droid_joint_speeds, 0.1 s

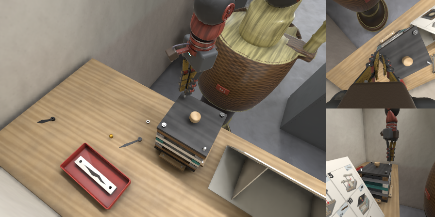R joints 11 -5 39 114 0 32 -163, 423 -77 218, 0 0 -100, 46 89 -1, 11. Torso joints 358. Base. Camera 813 66 695, -48 -27 -83, -60 80 8

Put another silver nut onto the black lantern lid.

[0.00, 0.02, 0.02, -0.01, 0.00, -0.03, 0.00, 0.95, 0.000, 0.000, 0.000, 0.00]
